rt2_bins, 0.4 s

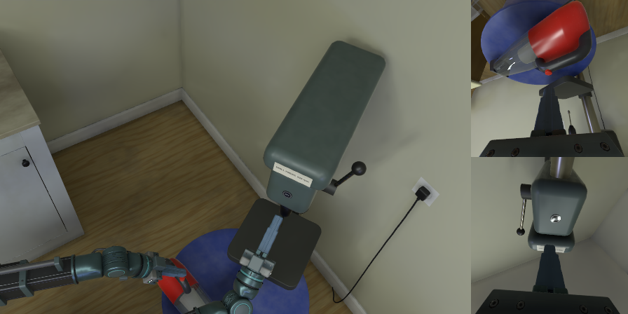R 935 -193 1191, 74 40 54, -47 88 0, 0. L 714 -78 898, 68 -25 -69, 35 94 0, 0. Camera 476 -542 2189, 38 46 -80, 82 -56 8

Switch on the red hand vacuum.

0 128 128 128 128 128 128 255 128 129 115 136 146 127 255
